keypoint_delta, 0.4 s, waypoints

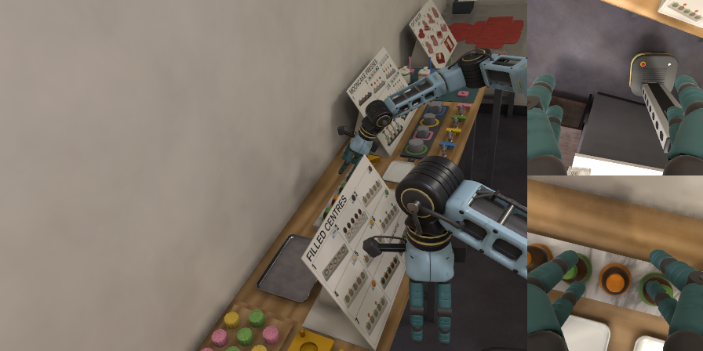R 120 876 1265, -48 86 13, 27 0 96, 69, tips 19 -44 132, 19 41 132, -19 42 131, -19 -41 132. L 145 599 464, 0 100 0, 23 0 97, 112, tips 19 66 131, 19 -66 131, -19 -66 131, -19 66 131. Base. Camera 1823, -11 56 82, 98 19 0

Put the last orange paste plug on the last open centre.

R536408479497500489503501510t500495500i500507499m500507499r500493499 L500500500 B500500500
